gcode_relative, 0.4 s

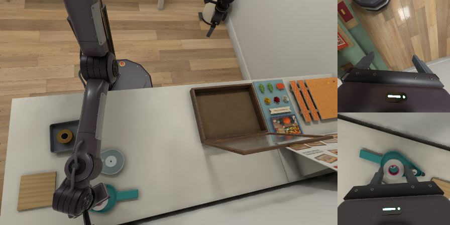R 276 -724 82, 17 -15 -97, -67 -74 0, 56. L 481 286 48, 0 0 -100, 0 100 0, 110. Base. Camera 365 -578 777, 6 35 -94, 94 31 17

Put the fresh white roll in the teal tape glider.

T1 G91 G1 X3.1 Y0.8 Z-2.1 A0.0 B0.0 C0.0 S46.3
